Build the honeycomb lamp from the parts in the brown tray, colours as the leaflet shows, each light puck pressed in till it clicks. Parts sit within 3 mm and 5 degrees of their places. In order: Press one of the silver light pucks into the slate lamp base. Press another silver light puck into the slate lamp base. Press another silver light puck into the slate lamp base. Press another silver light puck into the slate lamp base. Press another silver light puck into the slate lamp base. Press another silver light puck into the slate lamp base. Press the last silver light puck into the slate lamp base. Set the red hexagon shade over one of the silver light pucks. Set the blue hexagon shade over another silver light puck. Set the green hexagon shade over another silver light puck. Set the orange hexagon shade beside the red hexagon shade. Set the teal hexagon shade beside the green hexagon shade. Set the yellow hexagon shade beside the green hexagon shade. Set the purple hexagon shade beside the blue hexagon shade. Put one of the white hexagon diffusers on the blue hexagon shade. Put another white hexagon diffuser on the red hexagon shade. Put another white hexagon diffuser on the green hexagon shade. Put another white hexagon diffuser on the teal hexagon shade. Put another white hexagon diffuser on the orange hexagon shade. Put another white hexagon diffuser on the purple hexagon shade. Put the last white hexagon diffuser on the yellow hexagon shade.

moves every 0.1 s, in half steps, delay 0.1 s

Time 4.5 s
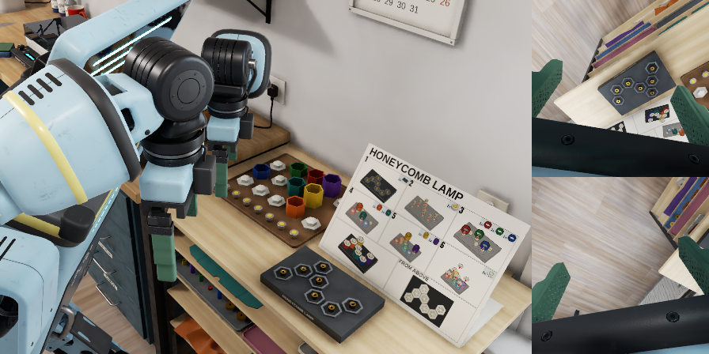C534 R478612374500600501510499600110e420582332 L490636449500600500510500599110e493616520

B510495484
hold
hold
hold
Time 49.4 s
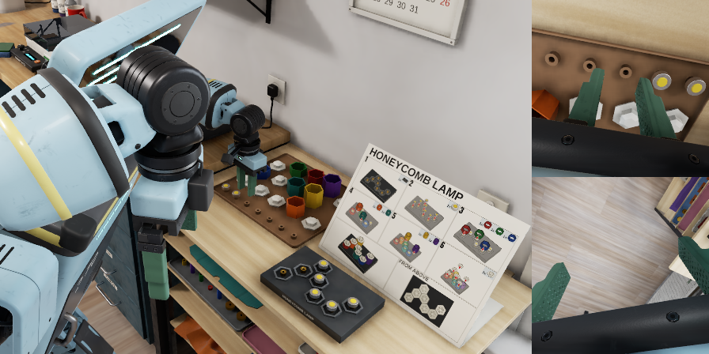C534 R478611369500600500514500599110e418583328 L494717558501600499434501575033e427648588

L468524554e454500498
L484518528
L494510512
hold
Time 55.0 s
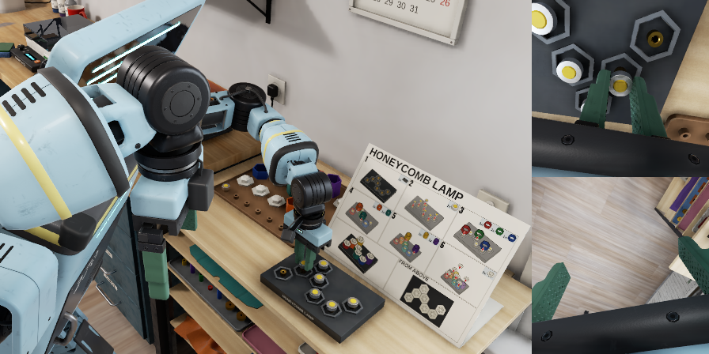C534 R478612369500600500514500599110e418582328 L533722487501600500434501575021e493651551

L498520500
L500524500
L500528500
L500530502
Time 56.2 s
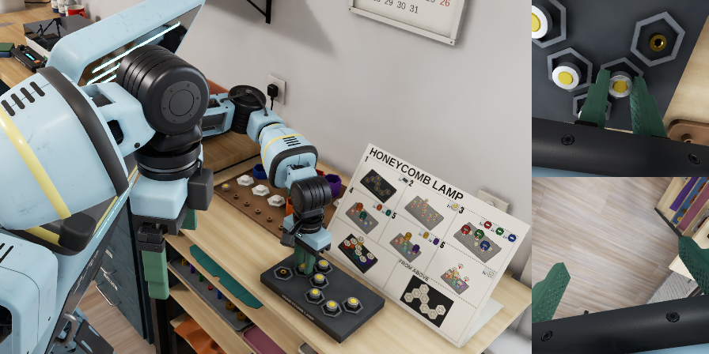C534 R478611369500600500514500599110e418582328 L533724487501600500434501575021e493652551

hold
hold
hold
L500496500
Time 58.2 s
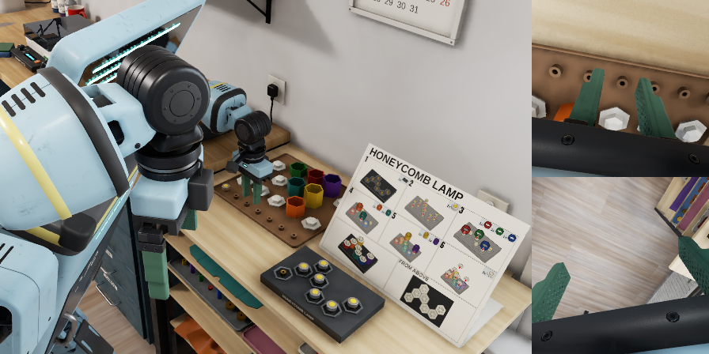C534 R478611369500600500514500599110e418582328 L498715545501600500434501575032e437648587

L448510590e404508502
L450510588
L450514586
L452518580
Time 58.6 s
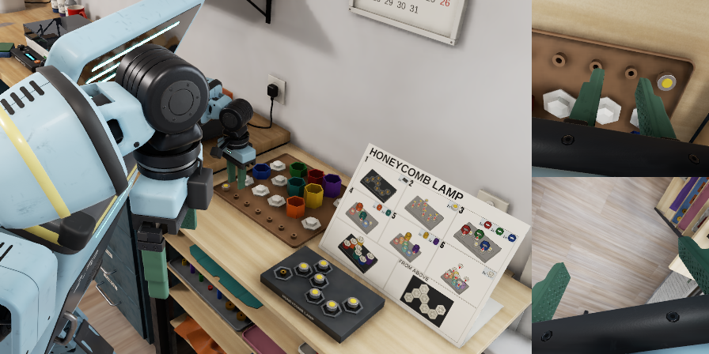C534 R478611369500600500514500599110e418582328 L485717567501600500434501575032e412648587

L464520562
L478520538
L490514518e488504498
L498504506e498508498
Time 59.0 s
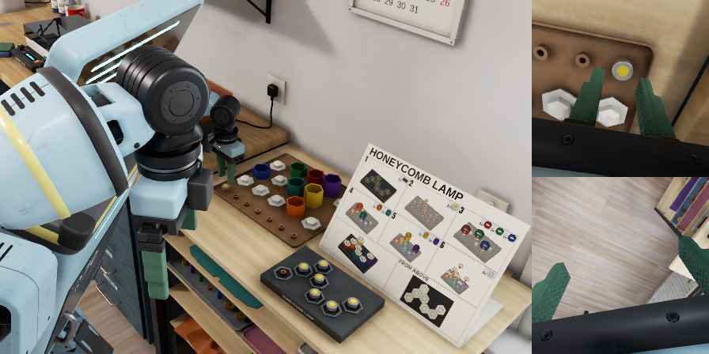C534 R478611369500600500514500599110e418582328 L479721576501600500434501575032e405648586

hold
hold
L500512498
L498532498
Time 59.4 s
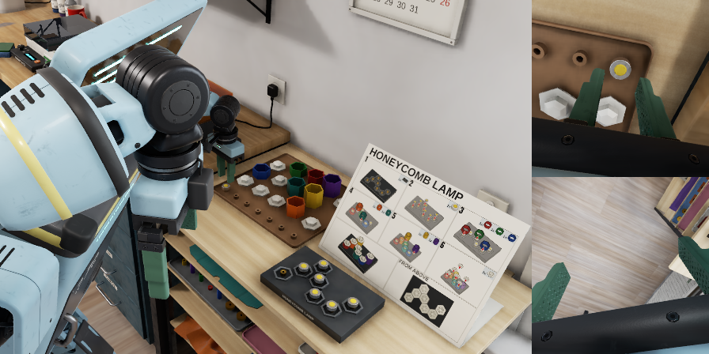C534 R478611369500600500514500599110e418583328 L479722576501600500434501575032e405648586

L500536500
L502532502
L502520500
L500510498
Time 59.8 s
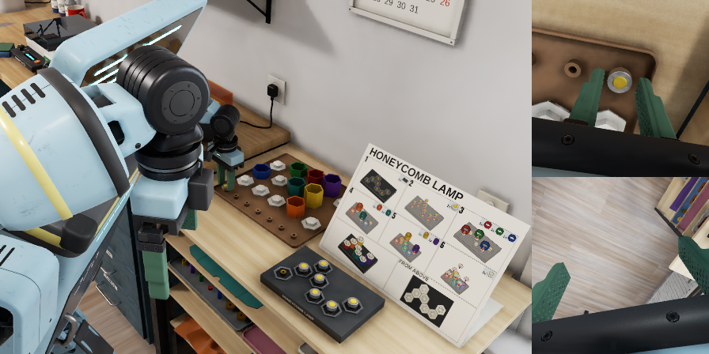C534 R478611369500600500514500599110e418583328 L480728577501600500434501575032e407648586

hold
hold
L500500500500500500467
hold
hold
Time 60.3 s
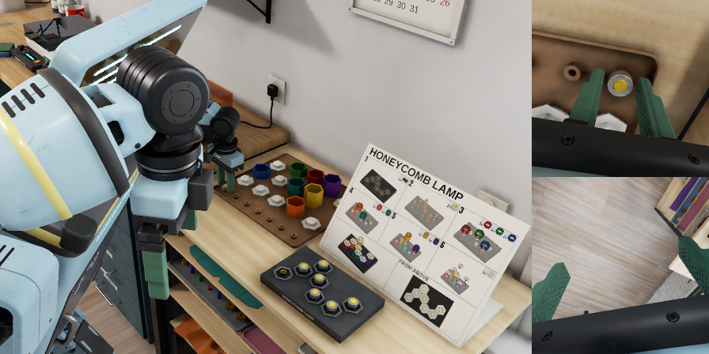C534 R478611369500600500514500599110e418583328 L480729576501600500434501575032e408648586

hold
L500496500
L500478500
L502458496
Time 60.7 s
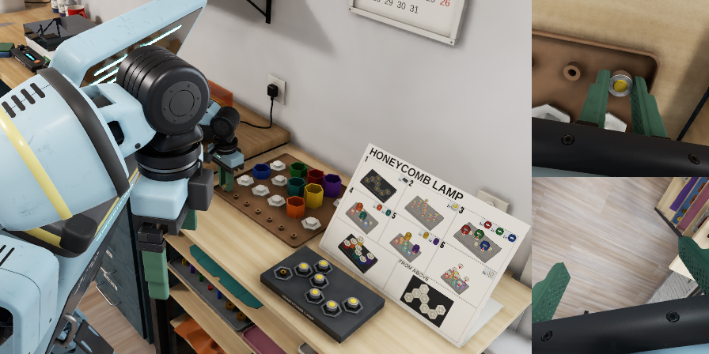C534 R478611369500600500514500599110e418583328 L480729576501600500434501575022e408648586

L514450468e502502502
L526450438e526508506
L536462420e552504508
L540474412e568504508
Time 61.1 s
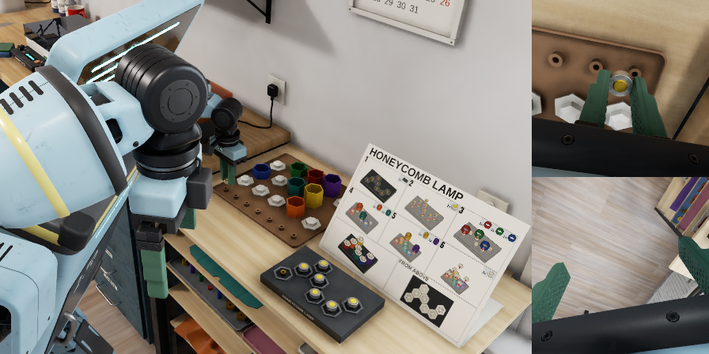C534 R478611369500600500514500599110e418582328 L482719570501600500434501575021e409648587

L540482408
L540484406
L540488404
L540490406
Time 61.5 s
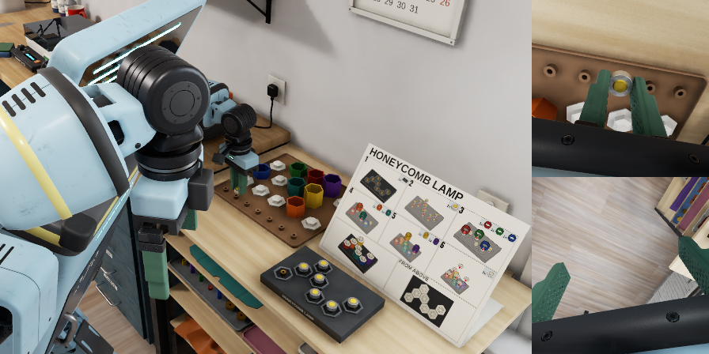C534 R478611369500600500514500599110e418582328 L491714550501600500434501575021e425648588

L542492406
L542494406
L540496406
L542496406e606494458
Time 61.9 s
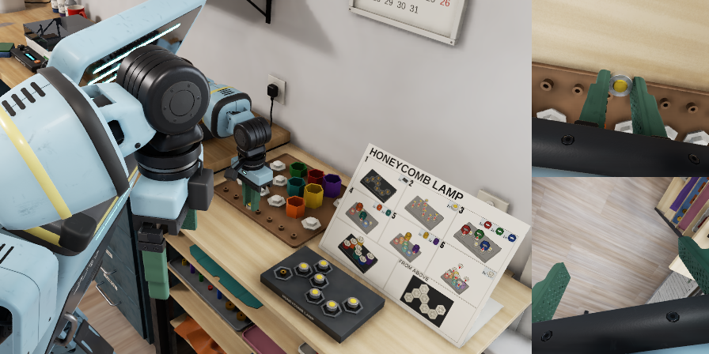C534 R478611369500600500514500599110e418582328 L500713530501600500434500575021e447648585

L542498406500500500500e604490452
L542498406
L540502406
L542502406
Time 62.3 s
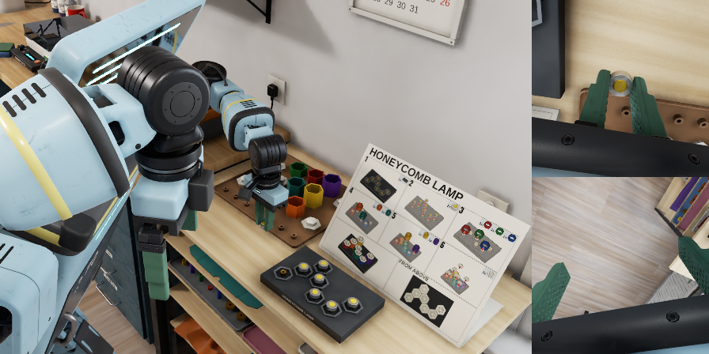C534 R478612369500600500514500599110e418582328 L509712509501600500434500575021e470647574

L540510408
L538512414
L528516434e548502446
L518518460
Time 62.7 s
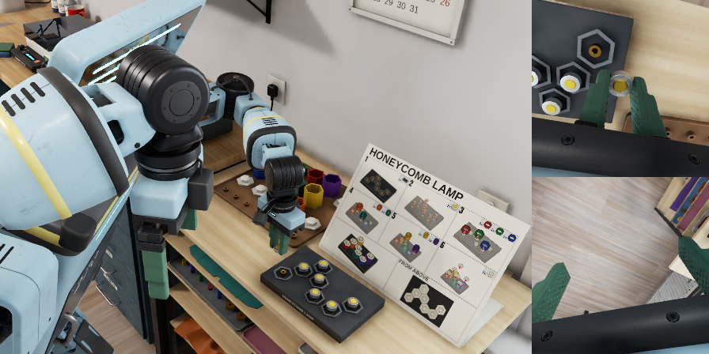C534 R478611369500600500514500599110e418582328 L518714489500600500434500575021e487648559

L508512482
L502504496
hold
hold
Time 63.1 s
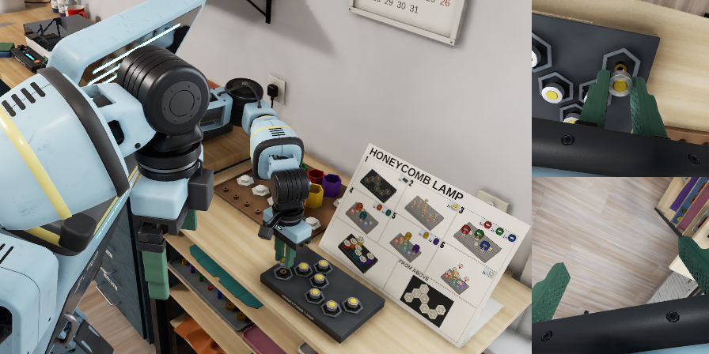C534 R478611369500600500514500599110e418582328 L520716484501600500434501575021e491649554

L500506500
L500514500
L500520502
L500522502
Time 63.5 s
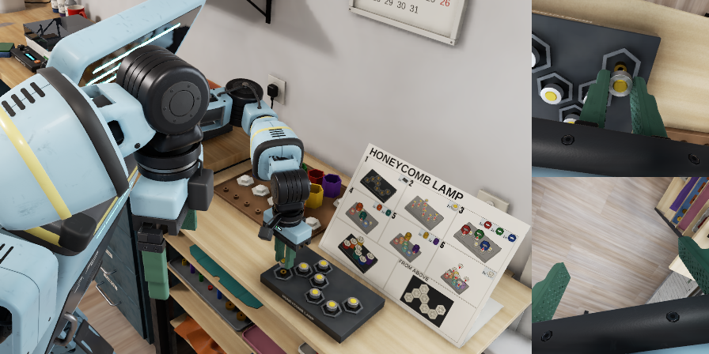C534 R478611369500600500514500599110e418582328 L521718484501600500434501575021e491650554

L500520500
L500514498
L500514500
L500520500
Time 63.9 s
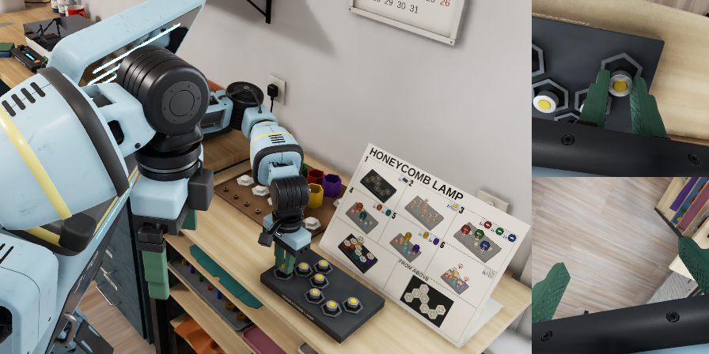C534 R478611369500600500514500599110e418582328 L521722484501600500434501575021e492651553

L500526500
L500526500
L500528502
L500526502
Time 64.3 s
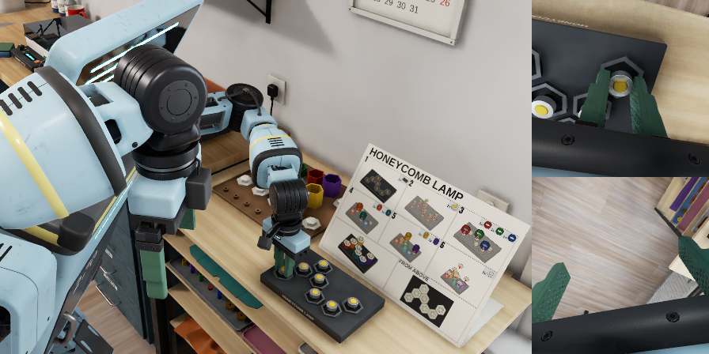C534 R477611369500600500514500599110e418582328 L521724484502600500434501575022e491653553

L500512502
L500500502
L500496502
hold
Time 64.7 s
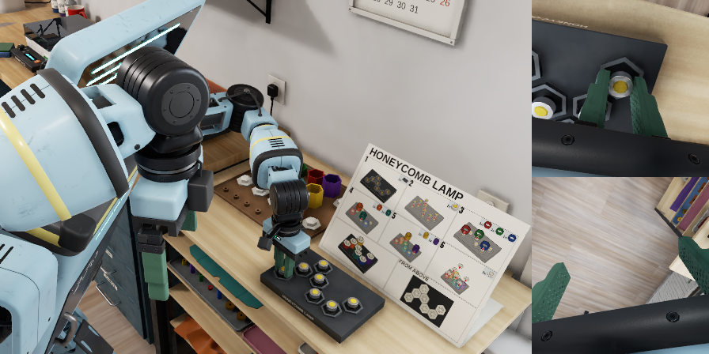C534 R478612369500600500514500599110e418582328 L521724484501600500434501575022e491653553

hold
hold
L500496502500500500511
hold
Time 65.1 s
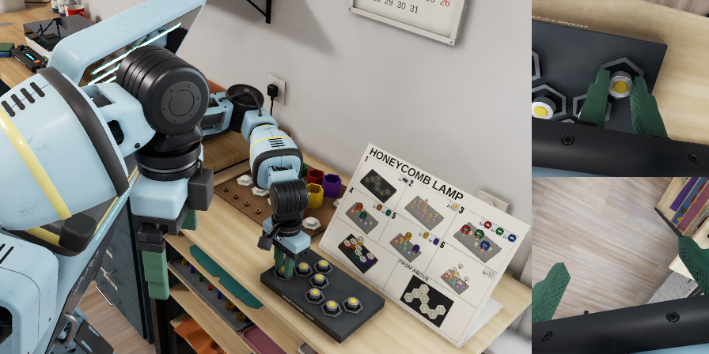C534 R478611369500600500514500599110e418582328 L521724484501600500434501575022e491653553

hold
hold
L500498498
L500478500
L500458506500500502523e496472508
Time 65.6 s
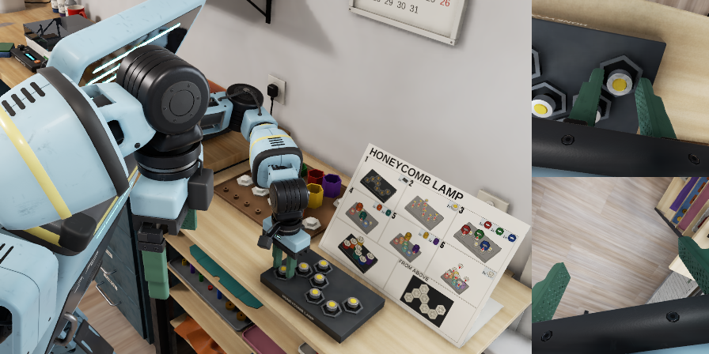C534 R478611369500600500514500599110e418582328 L521723484501600500434501575033e491652554

L500452536500496500500e478472530
L502458570500490500500e456480554
L502468594500484500500e442488564
L504480600500482500500e438492560
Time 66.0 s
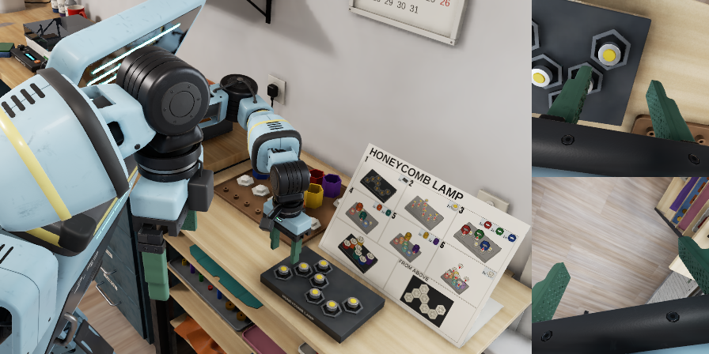C534 R478612369500600500514500599110e418582328 L521714492501600500431501573056e486647560

L508488604500480500500e434496558
L510490604500476500500e438498548
L512494602500476502500e444500540
L516494602500476500500e446502534
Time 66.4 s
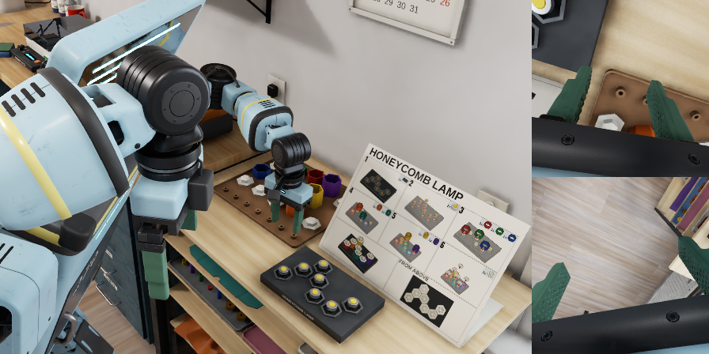C534 R478612369500600500514500599110e418582328 L522711514501600499421501561056e472646573

L520498602502474500500e456500526
L522500602502472500500
L524502600500474500500
L528500600500474500500
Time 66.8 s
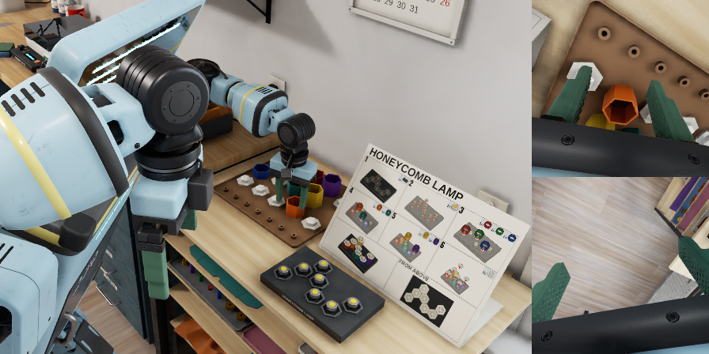C534 R478612369500600500514500599110e418582328 L526710536501600500411501545056e462646579

L530502600500474500500
L532504600502474500500
L534506598502474500500
L536508594500476500500
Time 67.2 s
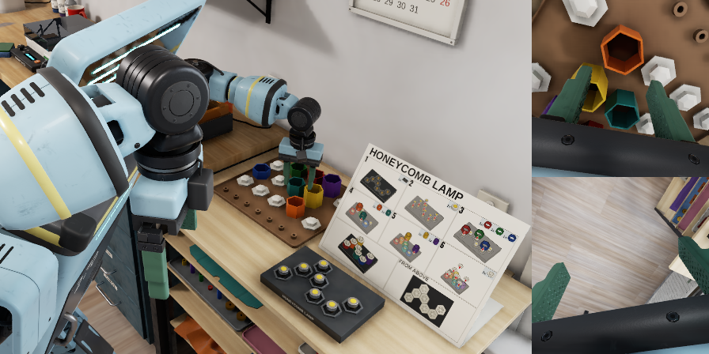C534 R478611369500600500514500599110e418582328 L532710558500600500404501526056e459647580

L540508596500478498500e522496490
L542510594502480498500
L546512592502482498500
L544516582500484500500
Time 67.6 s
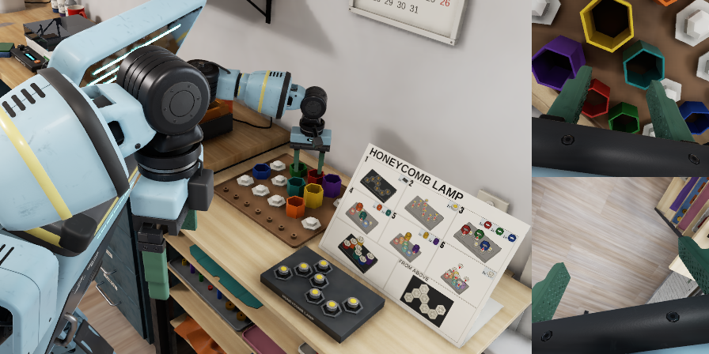C534 R478612369500600500514500599110e418583328 L540712579501600499400501510056e463647578

L534520562502490500500
L522520540502494500500
L512512518
L504504504
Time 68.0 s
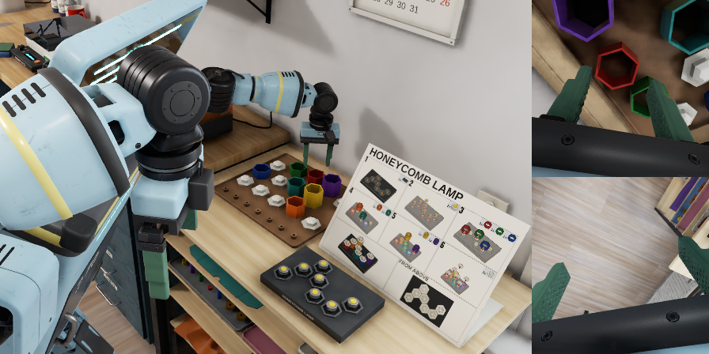C534 R478611369500600500514500599110e418582328 L547716594500600500400500501056e474650571

hold
hold
L500522500
L500542500
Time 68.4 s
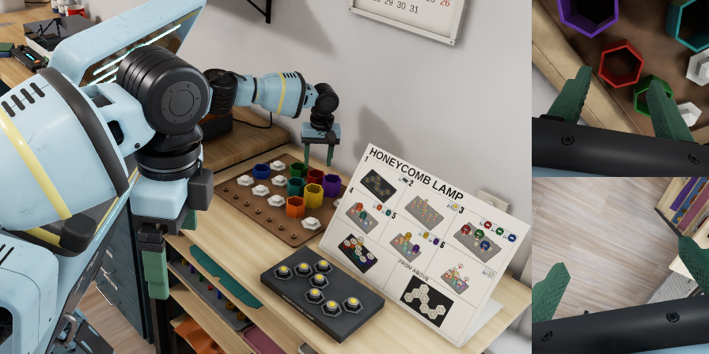C534 R478611369500600500514500599110e418582328 L547717594501600500400501501056e474650571

L500548500
L500542500
L500528500
L500512500
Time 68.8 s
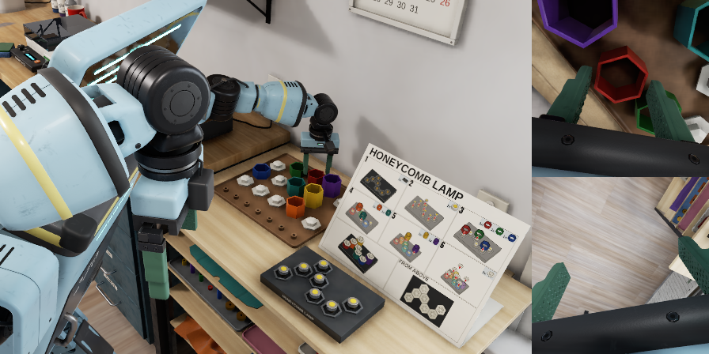C534 R478611369500600500514500599110e418583328 L547727594500600500400500501056e476655569

L500502500
hold
hold
L500500500500500500495
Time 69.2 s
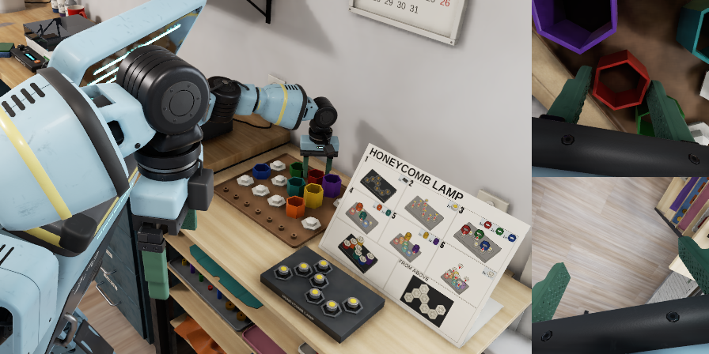C534 R478611369500600500514500599110e418582328 L547727594501600500400501501056e476655569

hold
L500500500500500500495
hold
L500500500500500500495
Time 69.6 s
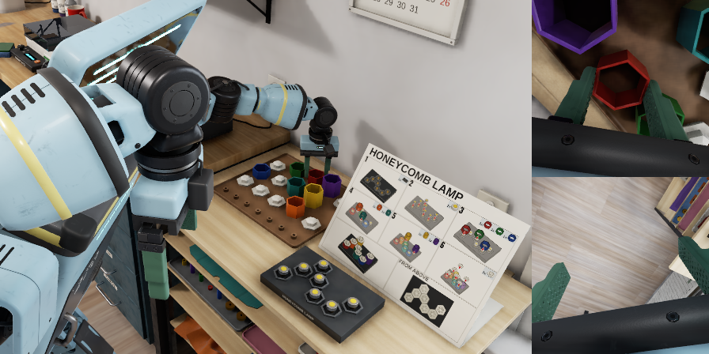C534 R478611369500600500514500599110e418582328 L547727594501600500400501501047e476655569

hold
L500496500500500500495
L500476500500500500504
L500448500
L500418498
L496406492e480458514
